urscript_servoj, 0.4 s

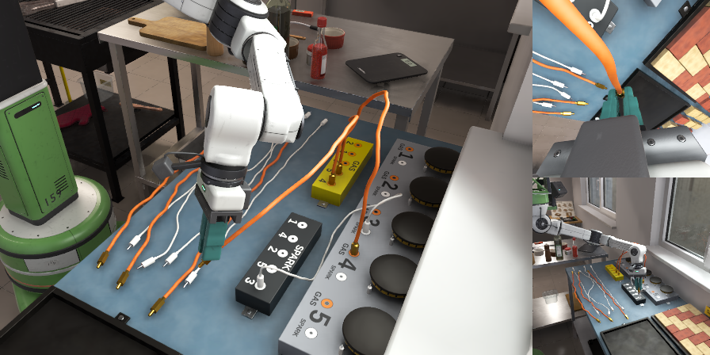R joints -16 67 85 72 -79 -73 -102, 823 -300 166, -4 -31 -95, 75 -64 18, 12. Torso joints 591. Base. Camera 1152 -726 721, -37 70 -61, 88 48 1
servoj([-0.2744, 1.1656, 1.4920, 1.2482, -1.3802, -1.2788, -1.7736])
rq_move(223)
set_torso([0.591])
set_base([0.000, 0.000, 0.0000])

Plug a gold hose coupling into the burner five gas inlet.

servoj([-0.2132, 1.2808, 1.5422, 1.1494, -1.2598, -1.3032, -1.6461])
rq_move(255)
set_base([0.000, 0.000, -0.0001])
